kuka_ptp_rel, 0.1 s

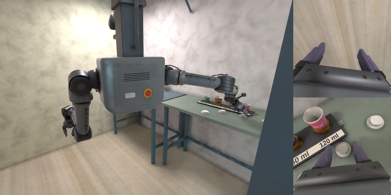R joints 96 142 -110 83 -33 -31 -60, -88 -914 845, -13 -72 -68, -98 18 0, 59. L joints 13 3 5 88 36 -99 129, 500 332 676, 7 -6 -100, -19 -98 4, 94. Torso joints 327. Base. Camera -745 277 1299, 86 -43 -28, -45 -89 -1

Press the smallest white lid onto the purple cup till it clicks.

R: PTP_REL {A1 0.82, A2 -0.55, A3 -1.39, A4 -1.42, A5 1.15, A6 0.49, A7 -0.54}
R: GRIP(39.9)
L: PTP_REL {A1 -0.06, A2 -0.11, A3 0.22, A4 -0.19, A5 -0.05, A6 0.28, A7 -0.17}
SET_torso({t1 1.8})
